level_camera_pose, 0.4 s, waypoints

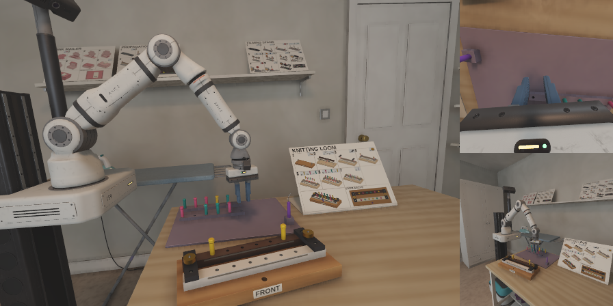R 32 290 746, 1 100 -1, -97 0 -25, 25. Base. Camera 406, -1 15 99, 100 6 0
R508573437501600499403500475025 B500500500

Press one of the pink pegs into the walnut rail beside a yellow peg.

R495578460500600500403500475025
